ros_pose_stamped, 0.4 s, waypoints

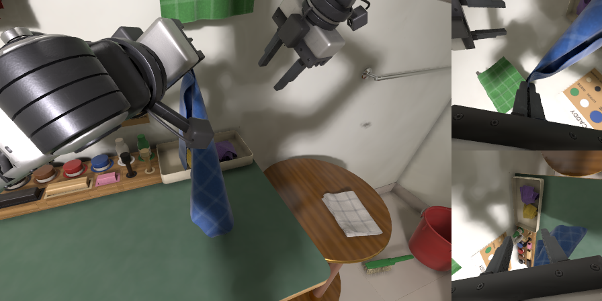R 539 -182 1131, 47 31 -82, -74 -36 -56, 50. L 470 -9 1175, 92 -36 -15, 19 76 -62, 2. Base. Head -10 37. Camera 126 -15 1266, 79 -14 -60, -17 -99 0
right_pose: {position: {x: 0.5391, y: -0.1818, z: 1.1306}, orientation: {x: -0.815, y: 0.498, z: -0.127, w: 0.269}}
right_gripper: {position: 0.0500}
left_pose: {position: {x: 0.4697, y: -0.0089, z: 1.1745}, orientation: {x: -0.116, y: 0.751, z: -0.326, w: 0.563}}
left_gripper: {position: 0.0019}
base: {forward: 0.0000, left: 0.0000, turn_left: 0.000}
head: {pan: -0.173, tilt: 0.645}

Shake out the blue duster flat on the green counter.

right_pose: {position: {x: 0.5308, y: -0.1815, z: 1.1206}, orientation: {x: -0.829, y: 0.447, z: -0.127, w: 0.310}}
left_pose: {position: {x: 0.4684, y: 0.0037, z: 1.1882}, orientation: {x: -0.215, y: 0.754, z: -0.350, w: 0.513}}
left_gripper: {position: 0.0029}
base: {forward: 0.0000, left: 0.0001, turn_left: 0.000}
head: {pan: -0.173, tilt: 0.643}
